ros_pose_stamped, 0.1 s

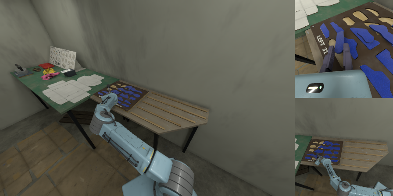R 880 136 61, 95 4 -32, 9 -98 15, 23. Head -26 38. Camera 17 147 620, 71 -35 -62, -44 -90 0
pose: {position: {x: 0.8804, y: 0.1360, z: 0.0614}, orientation: {x: 0.809, y: 0.080, z: 0.582, w: 0.035}}
gripper: {position: 0.0231}
head: {pan: -0.455, tilt: 0.663}

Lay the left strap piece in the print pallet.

pose: {position: {x: 0.8799, y: 0.1351, z: 0.0654}, orientation: {x: 0.809, y: 0.079, z: 0.582, w: 0.035}}
gripper: {position: 0.0172}
